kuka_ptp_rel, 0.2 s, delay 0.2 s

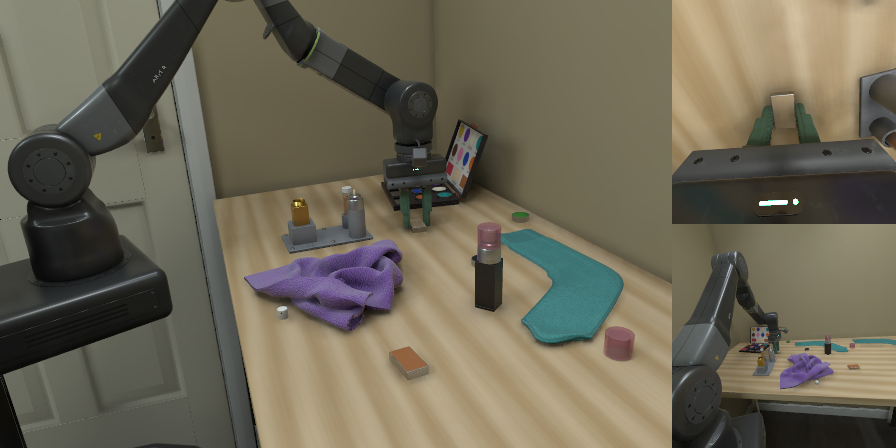R joints 16 57 67 0 56 -76, 625 -235 17, 1 0 -100, -86 50 -1, 27. Torso joints 429. Base. Camera -64 -1005 391, 52 79 -34, 82 -57 -8

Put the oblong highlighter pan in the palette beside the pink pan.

PTP_REL {A1 -0.69, A2 -1.35, A3 -0.68, A4 0.02, A5 2.09, A6 0.67}
GRIP(22.4)
